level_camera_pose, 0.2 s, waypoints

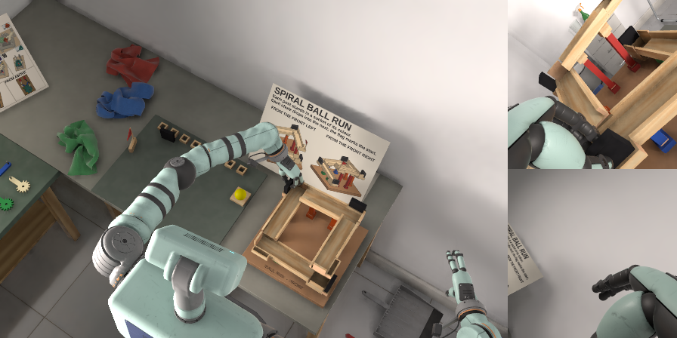R 486 1367 476, 2 82 58, 2 -58 82, 81, tips 13 -10 103, 18 89 104, 3 90 105. L 123 1619 859, 3 100 -2, -84 4 54, 9, tips 13 -29 105, 18 -50 105, 3 -51 105. Base. Camera 2501, 1 87 49, 100 -1 0
R622842369502582558502442582081t500500500i500500500m500500500 L531905465503600498416504554009t500500500i500500500m500500500 B500500500

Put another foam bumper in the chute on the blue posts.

L531904465503600498416504554011t500501500i500498500m500498500
